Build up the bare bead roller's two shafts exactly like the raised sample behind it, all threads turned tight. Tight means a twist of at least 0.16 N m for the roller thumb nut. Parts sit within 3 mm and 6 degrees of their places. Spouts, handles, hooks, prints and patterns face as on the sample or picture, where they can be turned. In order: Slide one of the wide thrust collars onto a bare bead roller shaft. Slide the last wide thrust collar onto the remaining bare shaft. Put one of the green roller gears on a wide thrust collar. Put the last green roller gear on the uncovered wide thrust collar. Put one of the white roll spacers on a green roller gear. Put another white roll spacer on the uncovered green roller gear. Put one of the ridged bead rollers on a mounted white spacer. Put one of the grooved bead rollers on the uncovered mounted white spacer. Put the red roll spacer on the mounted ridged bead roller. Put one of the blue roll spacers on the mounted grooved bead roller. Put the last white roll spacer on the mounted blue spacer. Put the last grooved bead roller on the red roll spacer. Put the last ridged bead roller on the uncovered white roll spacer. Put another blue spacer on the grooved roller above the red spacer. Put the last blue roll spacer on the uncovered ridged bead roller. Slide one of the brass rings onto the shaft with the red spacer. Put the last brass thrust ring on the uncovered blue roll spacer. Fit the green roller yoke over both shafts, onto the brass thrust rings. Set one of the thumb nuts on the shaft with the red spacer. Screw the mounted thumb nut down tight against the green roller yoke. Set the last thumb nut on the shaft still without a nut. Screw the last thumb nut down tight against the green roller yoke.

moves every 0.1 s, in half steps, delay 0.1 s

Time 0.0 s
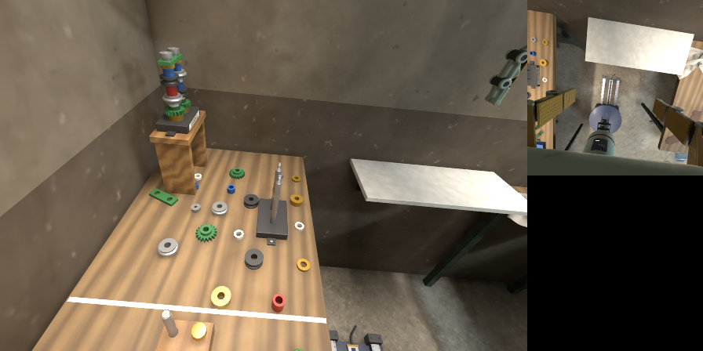C537 R656539380500600500600500496176e644408272

hold
E490501
E466504
E432509
E399513
E376516
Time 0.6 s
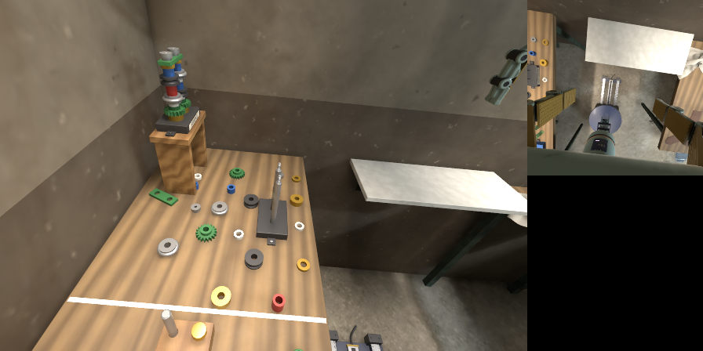C537 R656539380500600500600500496176e644408272

E368517
E376516
E401513
E437509
hold
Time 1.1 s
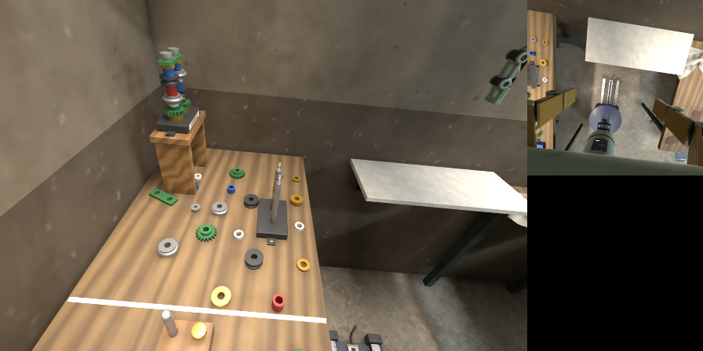C537 R656539380500600500600500496176e644408272

hold
hold
hold
hold
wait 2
B503500507
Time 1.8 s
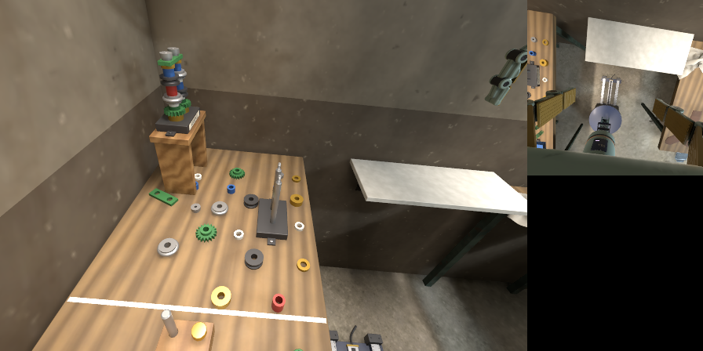C537 R656539380500600500600500496176e644408272

B508500520
B514500535
B519499549
B523498560
B526498568
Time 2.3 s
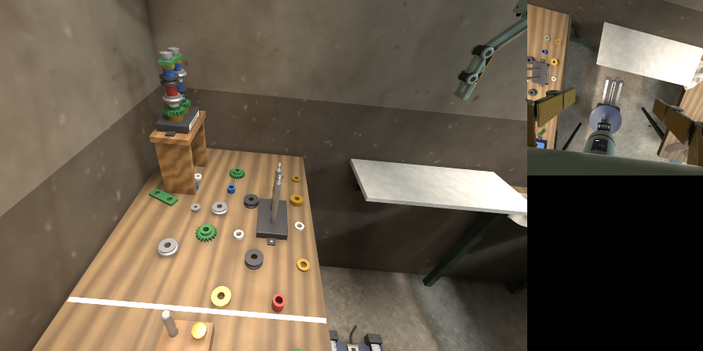C537 R633539389500600500600500510176e635407280

B528496572
B529494574
B528493571
B525492565
B520493556
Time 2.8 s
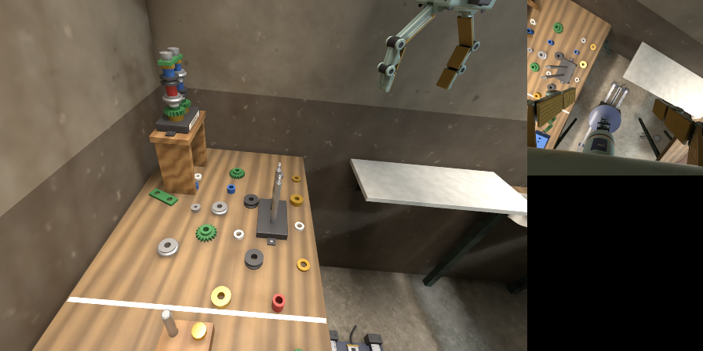C537 R588539397501600500594499535176e618408293

B515494545
B510495531
B505497515
hold
hold
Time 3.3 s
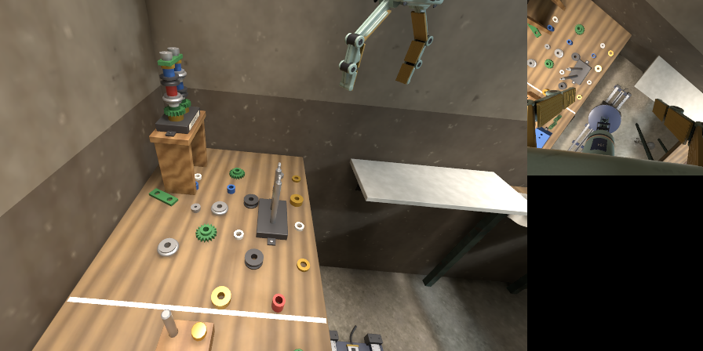C537 R572539396501600500590499544176e613408296

hold
hold
hold
R488512488500502500460
R474526473500504500460
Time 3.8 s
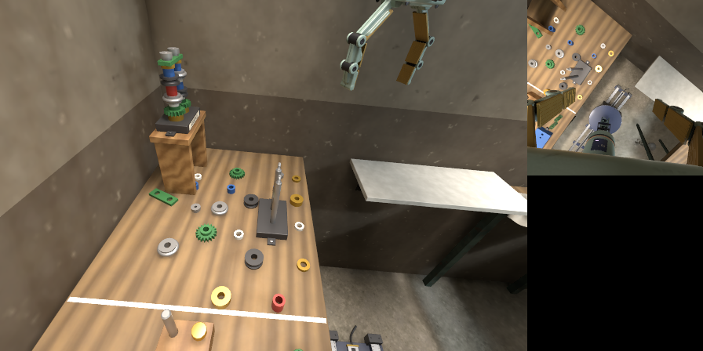C537 R572539395500600500590500544176e613408295

R455544455500508500460
R443556443500510500460
R433564436500510500460
R432566435499510502460
R434564434499512502460
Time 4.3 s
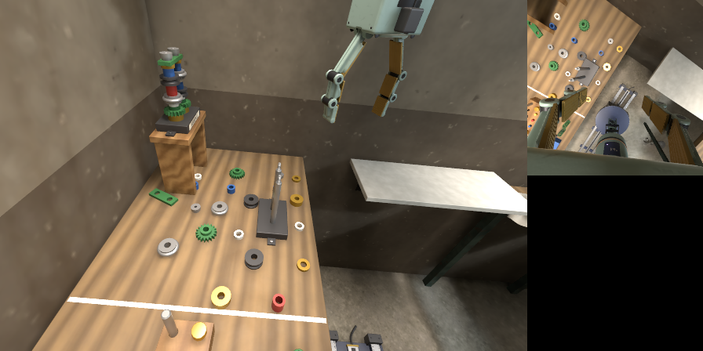C537 R557554381501600500593499536120e605408293

R434564434499512502460
R433564433500510504460
R434566434500510504471
R436566435498510503500
R433566436498512503500
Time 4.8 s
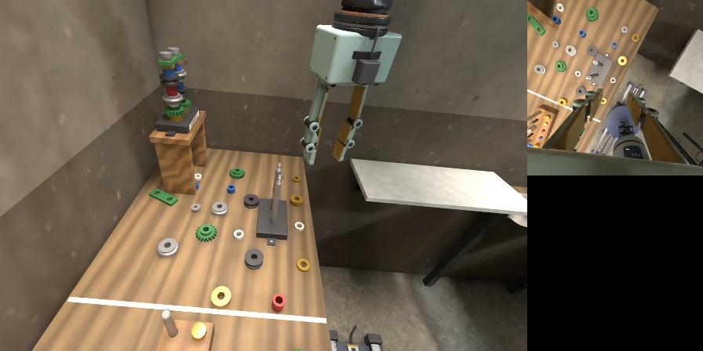C537 R539572363502600501597498526062e594411292

R432564435498512503500
R433564433498510503500
R433566433498510503500
R434566434498512503500
R433566436497512505500
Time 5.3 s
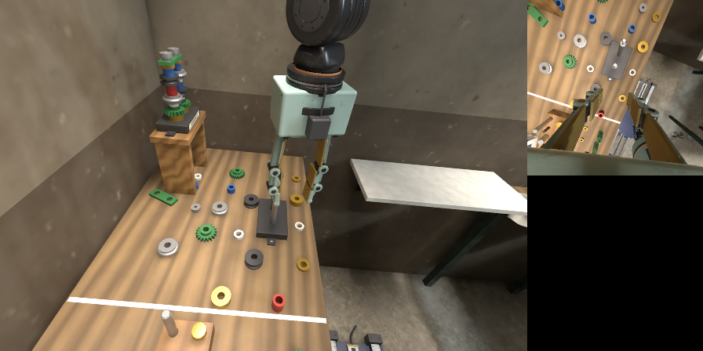C537 R521590345502600501599498515062e578416293

R433564436497510505500
R432564435498510503500
R433566433498512503500
R433566433498512503500
R433566436498510503500
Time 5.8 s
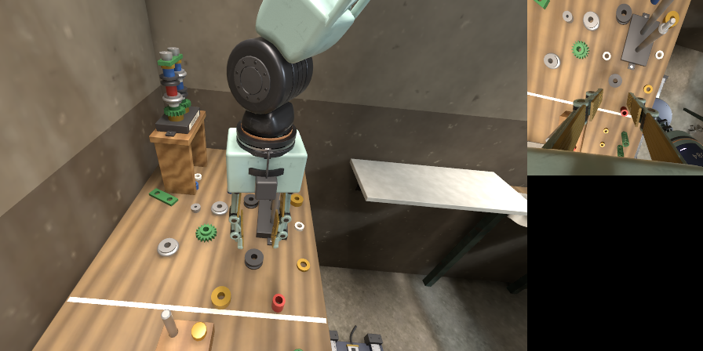C537 R504607328502600501600498504062e558425291

R432566435498510503500
R437564438498512503500
R448548451499508506500
R464532467497506505500
R483514485
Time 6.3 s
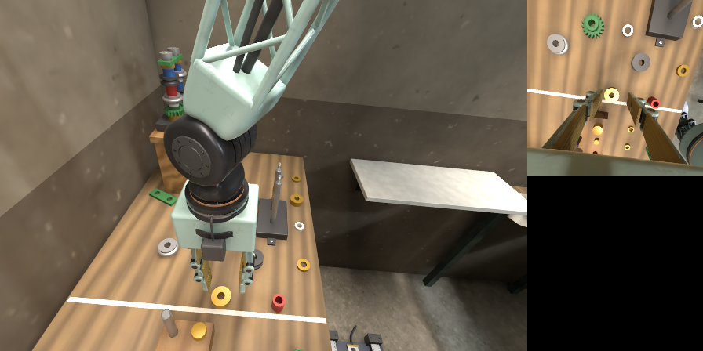C537 R489622314501600501600499496062e541435287

R493504496498500503500
hold
hold
R500522500
R502542501
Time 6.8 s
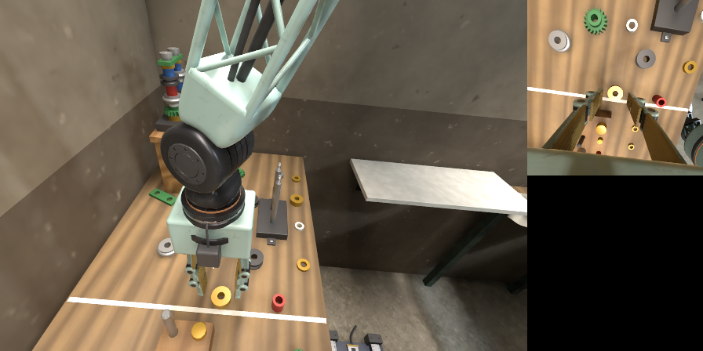C537 R489623313500600500600500496062e540436288

R499552502
R500542500
R500524500
R500510500
hold
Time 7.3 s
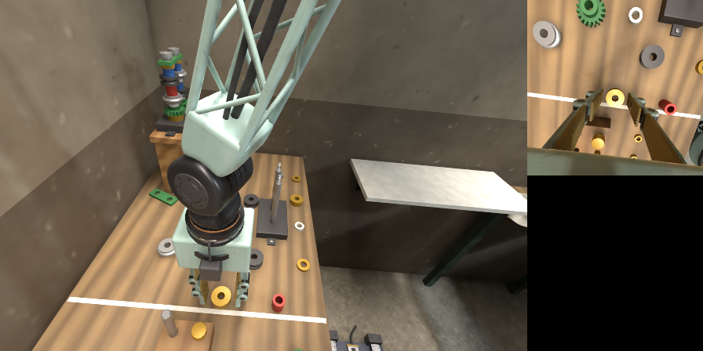C537 R489633313500600500600500496062e534442291

R500498500500500500468
hold
hold
hold
hold
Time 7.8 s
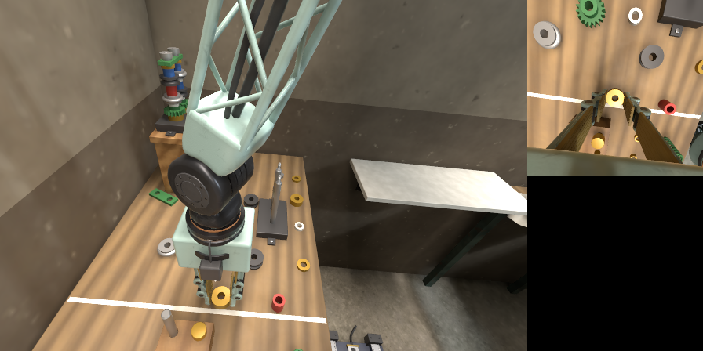C537 R489632313500600500600500496040e535441291

hold
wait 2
R500484500
R501462503
R509434517
R516416532
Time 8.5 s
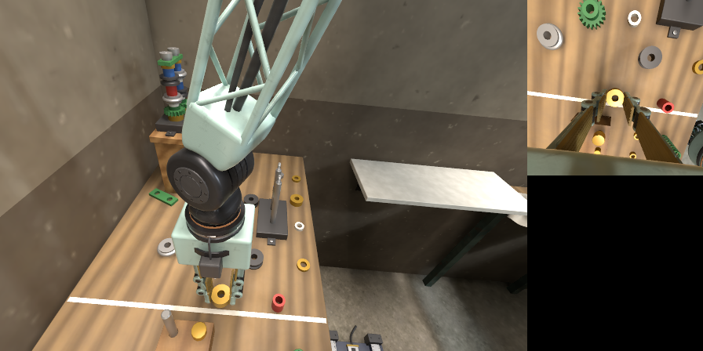C537 R489627314500600500600500496040e540437289

R524414551
R529420566500502500500
R532428572
R534426573
R532426572
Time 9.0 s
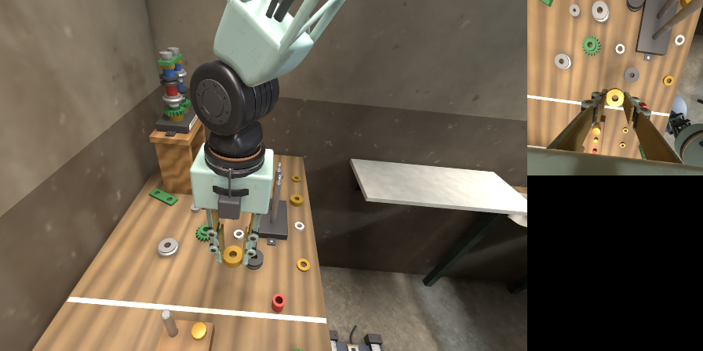C537 R496606329499600499600501495040e558425292

R533428570
R533428570
R532428572
R534434577
R536446581
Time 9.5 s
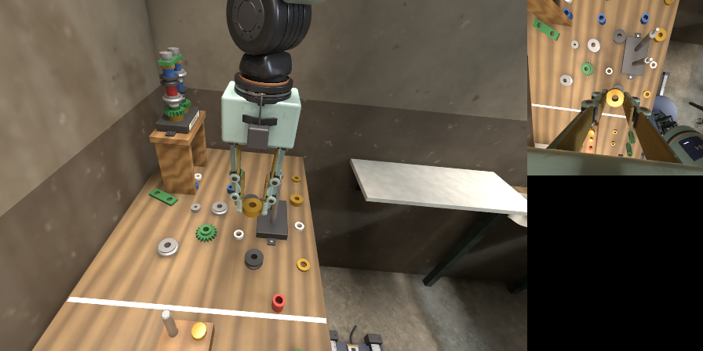C537 R505586348499600499600501495040e572419295

R539460588
R542474594
R543490597
R542502591
R532506572
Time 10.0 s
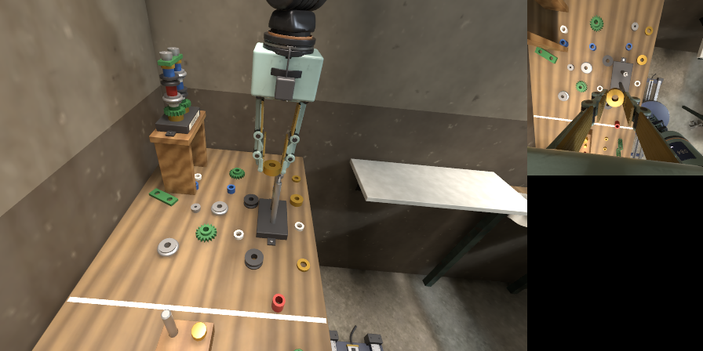C537 R516578372499600498600501495040e579421306

R521506547
R510504522
R503502506
hold
hold
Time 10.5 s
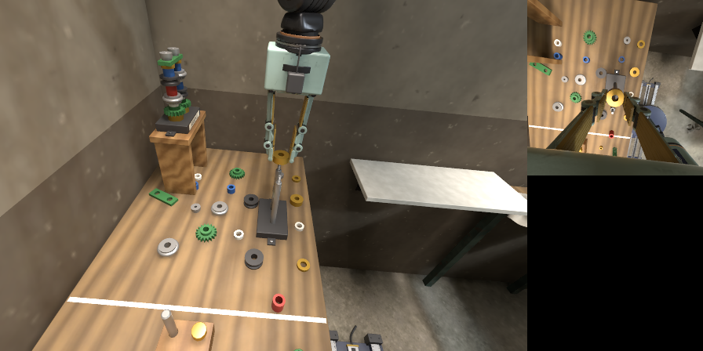C537 R520580381500600500600500495040e579422309

R500514500
R500528500
R499540502
R500544500
R500558500
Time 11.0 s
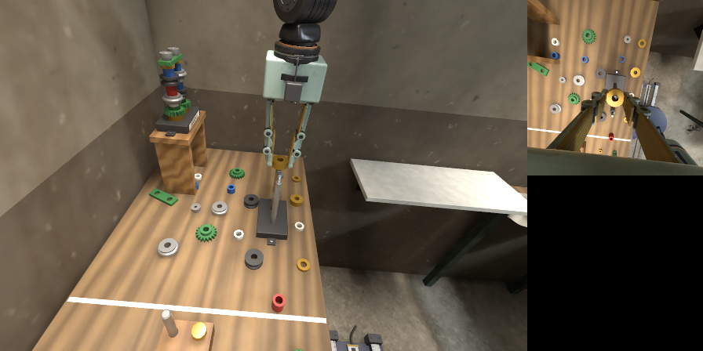C537 R520586381500600500600500495040e576425312

R498568499
R500580500
R500588500
R500592500
R500590500
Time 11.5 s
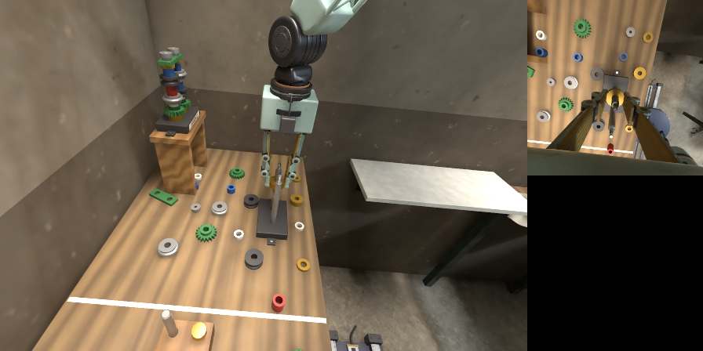C537 R520607381500600499600500495040e568435322

R500582500
R500572500
R501548498
R501528498500500500517
R501512498
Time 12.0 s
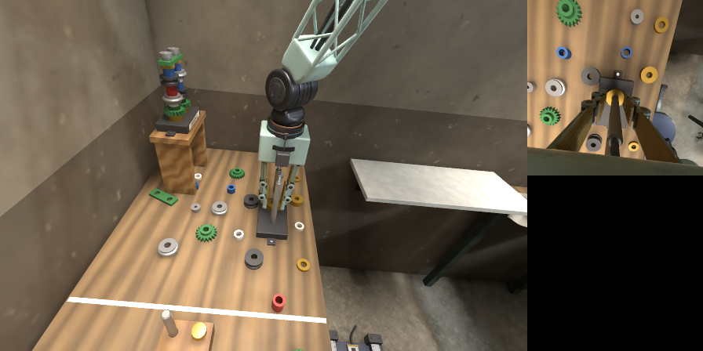C537 R520625381500600500600500495040e562444330

hold
R500498500
hold
hold
hold
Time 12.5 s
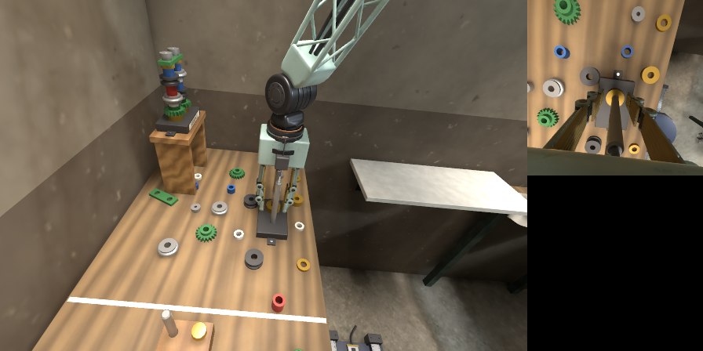C537 R520626381500600500600500495057e562444330

R500482500
R500460500
R500426500
R500406500
R500390500
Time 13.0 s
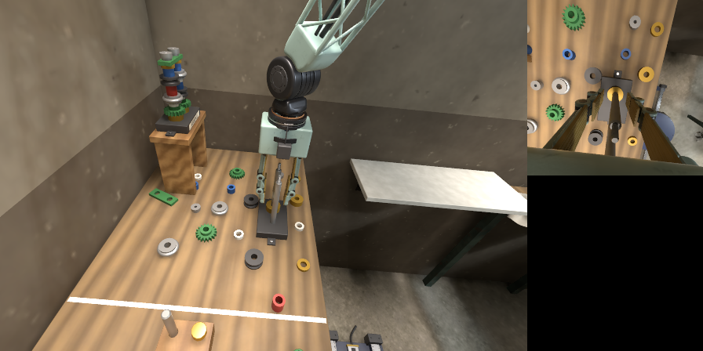C537 R520612381499600500600501495057e567436323

R500390500
R499390502
R503394502498500499505
R524412519498506499500
R549438535498512499500
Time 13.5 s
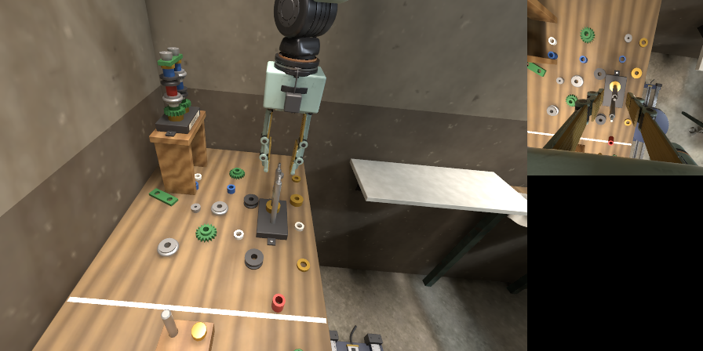C537 R521585382499600501600501494057e579424311

R570480550498518499500
R574520555498522499500
R562562548501518498500
R545588533501510498500
R527604518
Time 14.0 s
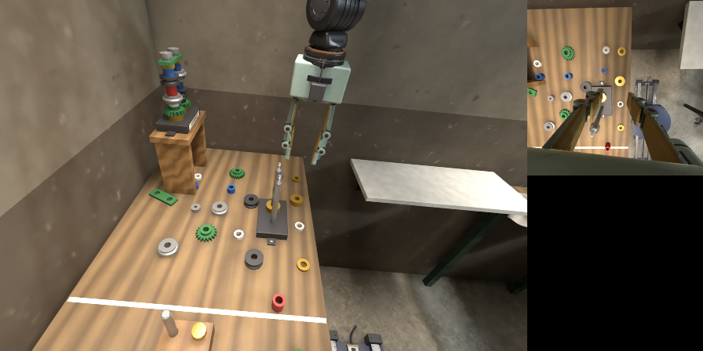C537 R538592394499600499598501479062e585427321

R516610512
R508608507
R507604504
R508582502
R503556502
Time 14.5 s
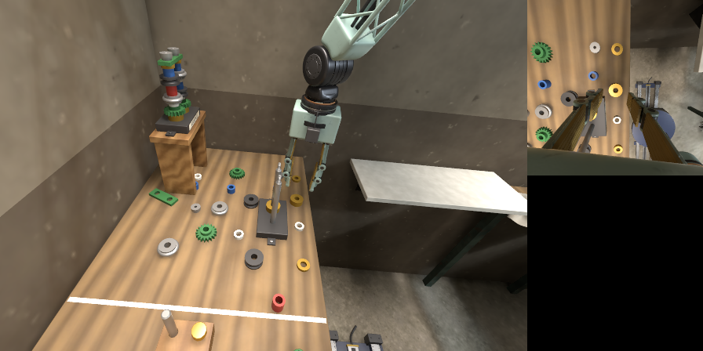C537 R541619396500600499598500479062e578440336

R503524499
R500508500
hold
hold
R498522499
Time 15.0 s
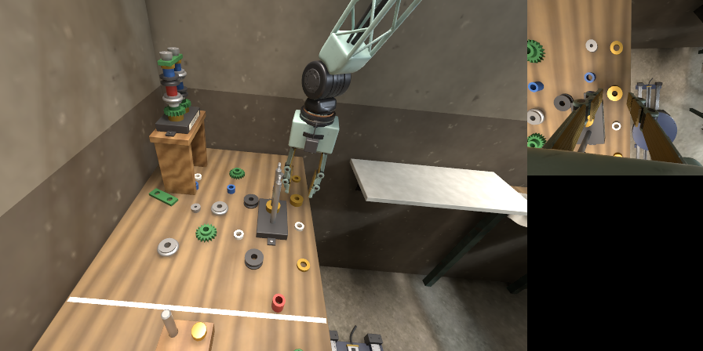C537 R541622396500600500598500479062e577442337

R498542499500502500500
R497554501
R500544500
R500524500
R500508500
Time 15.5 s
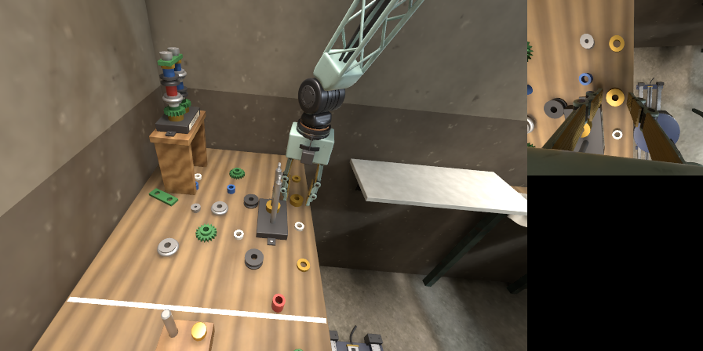C537 R541633396500600500598500478062e574448342

hold
R500498500500500500468
hold
hold
hold
